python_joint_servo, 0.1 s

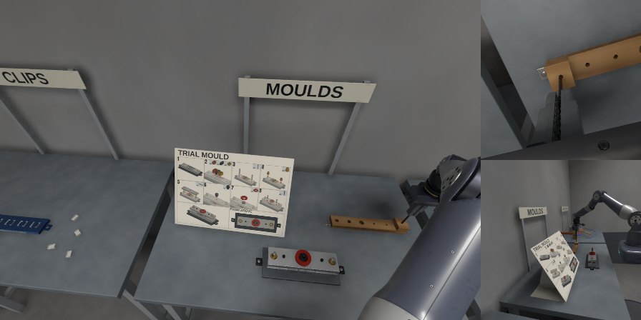R joints 30 64 50 2 63 -39, 597 -307 115, 5 0 -100, -14 99 0, 4. Torso joints 586. Base. Camera 22 172 796, 70 17 -69, 24 -97 0
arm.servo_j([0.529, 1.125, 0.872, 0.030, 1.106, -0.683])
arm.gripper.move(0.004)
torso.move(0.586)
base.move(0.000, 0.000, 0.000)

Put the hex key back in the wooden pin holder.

arm.servo_j([0.528, 1.150, 0.876, 0.030, 1.077, -0.683])
arm.gripper.move(0.000)
